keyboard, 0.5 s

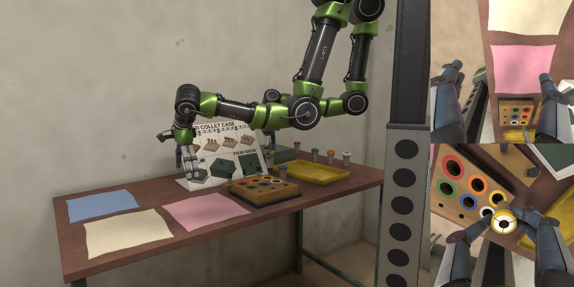R 217 324 1316, 1 100 0, 34 0 94, 28, tips 0 -22 145, 12 22 146, -12 23 146. L -110 281 980, 0 100 0, -40 0 92, 126, tips 0 75 145, 12 -74 147, -12 -74 147. Base. Camera 474, -1 20 98, 100 4 0

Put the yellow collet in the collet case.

R> a3 f17 s3 q1 x16
